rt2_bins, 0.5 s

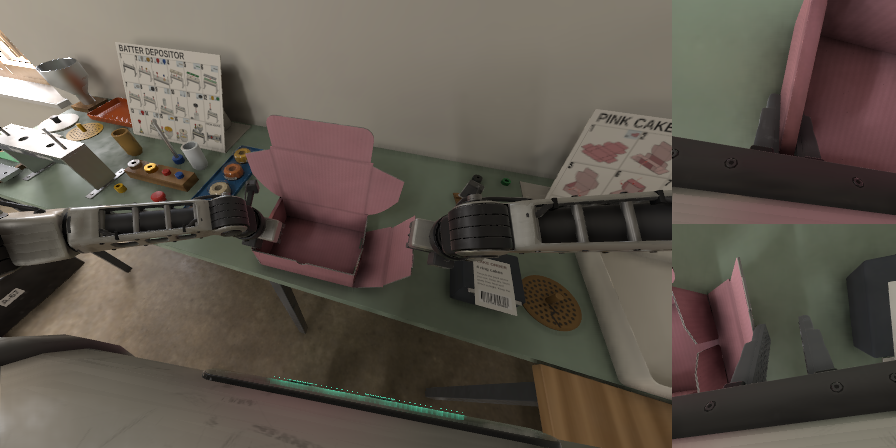R 387 -139 120, 44 -2 -90, -9 -100 -2, 30. L 424 230 26, 43 -4 -90, -11 -99 0, 9. Base. Head 9 54. Camera 112 11 536, 58 9 -81, 15 -99 0

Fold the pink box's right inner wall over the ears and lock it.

0 133 178 137 125 128 126 116 128 128 128 128 128 128 255 128 128 128 128 128
